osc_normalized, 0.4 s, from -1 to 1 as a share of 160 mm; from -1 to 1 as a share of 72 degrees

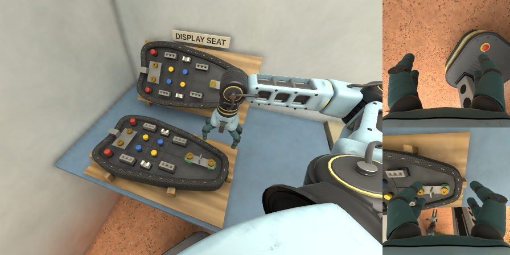R 358 -289 1000, 1 0 -100, -76 -65 0, 86, tips 19 -51 131, 19 51 131, -19 52 131, -19 -52 131. L 63 318 485, 0 0 -100, 48 -88 0, 112, tips 19 66 131, 19 -66 131, -19 -66 131, -19 66 131. Base. Head -29 50. Camera 117 -38 1451, 56 -31 -77, -48 -88 0

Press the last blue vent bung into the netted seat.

[0.000, -0.004, -0.005, 0.000, 0.000, 0.000, -0.55, 0.000, 0.000, 0.000, 0.000, 0.000, 0.000, 0.000, 0.000, 0.000, 0.000, 0.000, 0.000, 0.000, 0.000, 0.000, 0.000, 0.000, 0.000, -1.00, 0.000, 0.000, 0.000, 0.000, 0.000, 0.000, 0.000, 0.000, 0.000, 0.000, 0.000, 0.000, 0.000, 0.000, 0.000, 0.000, 0.000]
